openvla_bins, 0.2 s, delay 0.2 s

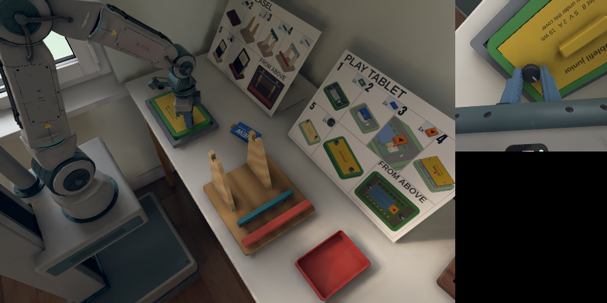R -123 -101 911, 1 60 80, 3 -80 60, 24. Camera 1473, -2 -60 -80

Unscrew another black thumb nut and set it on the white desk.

128 127 127 127 77 59 0
